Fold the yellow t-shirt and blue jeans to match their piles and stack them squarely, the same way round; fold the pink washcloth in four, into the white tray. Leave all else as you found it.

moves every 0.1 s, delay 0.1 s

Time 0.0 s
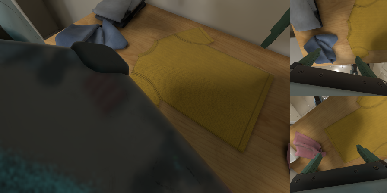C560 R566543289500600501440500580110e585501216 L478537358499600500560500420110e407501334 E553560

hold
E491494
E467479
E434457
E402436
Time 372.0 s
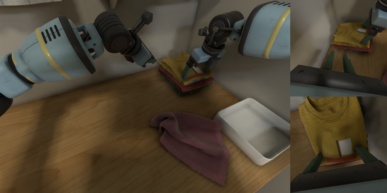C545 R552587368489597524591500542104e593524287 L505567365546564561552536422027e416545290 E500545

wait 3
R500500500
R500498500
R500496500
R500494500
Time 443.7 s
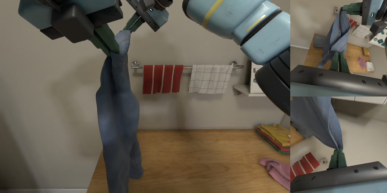C524 R483499369433556548429433479002e556514292 L483509318522562575597477490005e403513282 E500524

hold
hold
hold
hold
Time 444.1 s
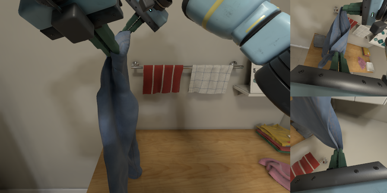C524 R483499369433557547429433479002e555514292 L483509318522562575597477490005e403513282 E500524

hold
hold
hold
hold
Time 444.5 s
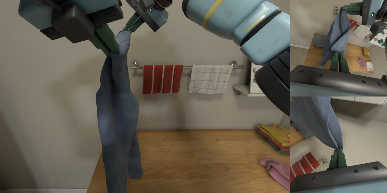C524 R483499369433557548429433479002e555514293 L483509318522562575597477490005e403513282 E500524

hold
hold
hold
hold
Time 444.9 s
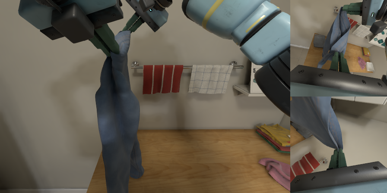C524 R483499369433557548429433479002e555514293 L483509318522562575597477490005e403513282 E500524

hold
hold
hold
hold
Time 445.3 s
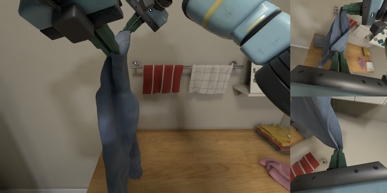C524 R483499369433557548429433479002e555514293 L483509318522562575597477490005e403513282 E500524

hold
hold
hold
hold
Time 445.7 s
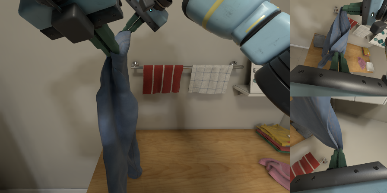C524 R483499369433557548429433479002e555514293 L483509318522562575597477490005e403513282 E500524

hold
hold
hold
hold
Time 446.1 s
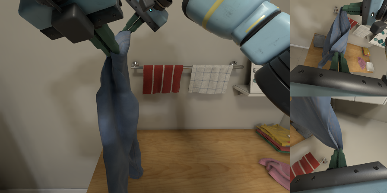C524 R483499369433557548429433479002e555514293 L483509318522562575597477490005e403513282 E500524

hold
hold
hold
hold
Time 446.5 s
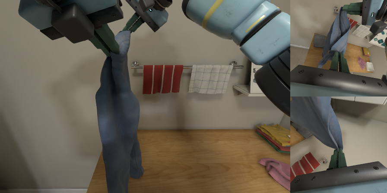C524 R483499369433557548429433479002e555514293 L483509318522562575597477490005e403513282 E500524

hold
hold
hold
hold
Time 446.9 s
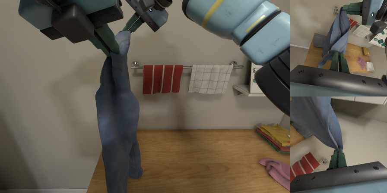C524 R483499369433557548429433479002e555514293 L483509318522562575597477490005e403513282 E500524

hold
hold
hold
hold
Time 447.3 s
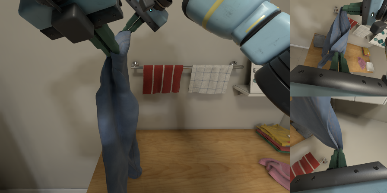C524 R483499369433557548429433479002e555514293 L483509318522562575597477490005e403513282 E500524

B503503500
B509510500
B516518500
B522525500
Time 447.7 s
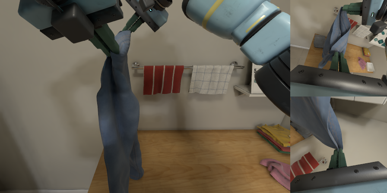C524 R483498369432556548429433479002e555514293 L483508318522562576597477490005e403513282 E500524

B525528500
B525527500
B521523500
R503498498 B514516500
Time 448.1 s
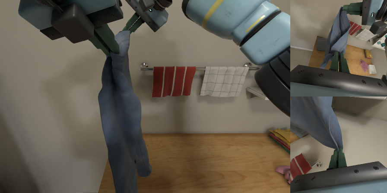C524 R483499369433557547429433479002e557514291 L483509318522562575597477490005e405513280 E500524

B506507500
hold
hold
hold
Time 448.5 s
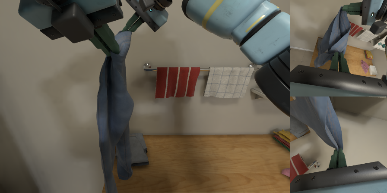C524 R483499369433557548429433479002e555514293 L483509318522562575597477490005e403513282 E500524

hold
hold
hold
hold
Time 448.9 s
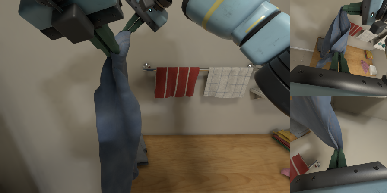C524 R483499369433557547429433479002e556514292 L483509318522562575597477490005e404513282 E500524

hold
hold
hold
hold
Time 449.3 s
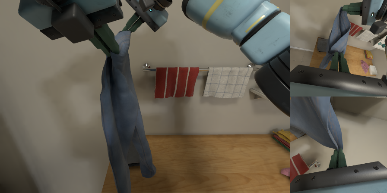C524 R483499369433557548429433479002e555514293 L483509318522562575597477490005e403513282 E500524

hold
hold
hold
hold
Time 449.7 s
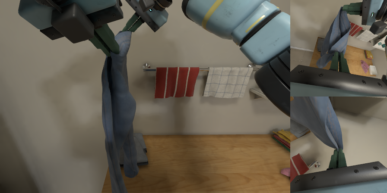C524 R483499369433557548429433479002e555514293 L483509318522562575597477490005e403513282 E500524

hold
R505503500 L505503500
R510506500499500500500 L510506499499500499500
R514508500 L514508500499501499500
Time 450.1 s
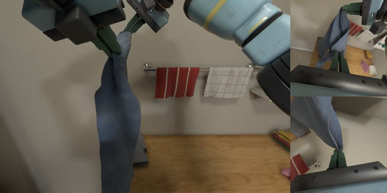C524 R484500369433557548429433479002e557514293 L484510318523562575597477490005e404513283 E500524

R515509499499501500500 L515508500499501499500
R516510500499501500500 L515510500
R517510500498501500500 L517510499499501499500
R519512500 L519511499498501498500
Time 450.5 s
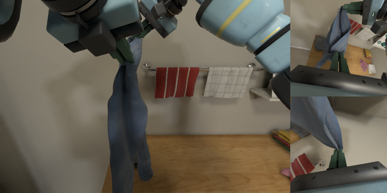C524 R491504369433558547429433481002e565517295 L491514318524563574596475490005e408513285 E500524

R520512500499500500500 L520512500
R522512500498500500500 L521512500498501498500
R523512500498501500500 L523512500497502498500
R524512500498501500500 L524512500497502497500
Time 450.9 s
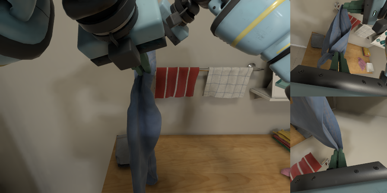C524 R500509369434559546428432484002e574522296 L500519318527564572595472489005e414515288 E500524

R525513501497500500500 L525512500498501497500
R525512501497500500500 L526513500498501497500
R525514501498501500500 L526514500497502497500e516504505
R526515501498501500500 L526515500497502497500
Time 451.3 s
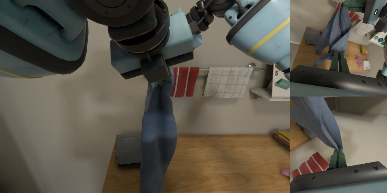C524 R511515370434561544428432487002e583526296 L511525319531566569594468488005e422517291 E500524

R527516501498501500500 L526515500497502497500
R526518501498501500500 L526518500497502497500
R526518501497501500500 L526518500497502497500
R526518500497500501500 L526519500496502497500
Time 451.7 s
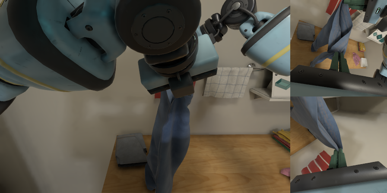C524 R522523370435562543428431490002e593532295 L522533319536567565592464487005e429520294 E500524

R525519500498500501500 L525518500496502498500
R525520501498501500500 L525520500496502498500
R524519501498501500500 L525519500497501497500
R523519500498501500500 L524520500497501498500e516509503
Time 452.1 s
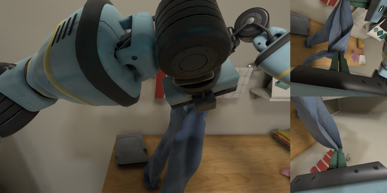C524 R533532370435563542428431494002e601538293 L534541320540570560591460487005e437525297 E500524

R523519501498501501500 L522520499497502498500e515509502
R522519501498500501500 L521519500497502498500e514511502
R521518500498500500500 L521518500497502498500
R519521501498501500500 L520519500497501498500
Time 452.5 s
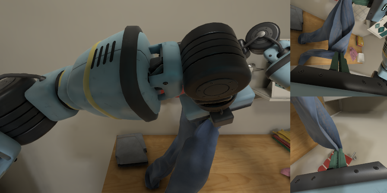C524 R543540371435564540429430496002e607544290 L543550320543571556589457487005e444530298 E500524

R518518501498501500500 L518518500497501498500
R517516500 L517516500497501498500
R516515500499501500500 L515515499498501498500
R513514501499501501500 L514514499498501498500
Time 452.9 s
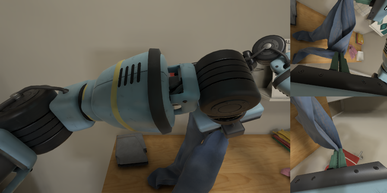C524 R551548371435565539429430499002e612548287 L551558320546572552588454487005e451535298 E500524

R511511501 L511512500498501499500
R506507500499500500500 L506507500
L502502499
R500499500
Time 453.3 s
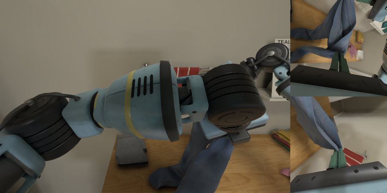C524 R555552371435566538429430500002e614551286 L555562320547573550587453487005e454538298 E500524

hold
hold
E500510
E500535
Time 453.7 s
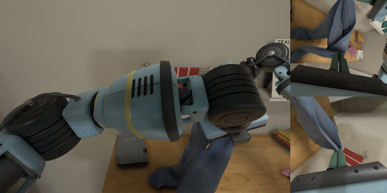C524 R555552371435566538429430500002e614551286 L555562320547573550587453487005e454538298 E500524

E500562
E500578
E500571
hold
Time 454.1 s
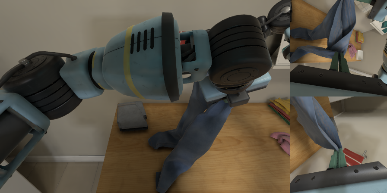C539 R556546373435566538429430500002e614544287 L556555321547573550587453487005e454532300 E500538

hold
hold
hold
hold
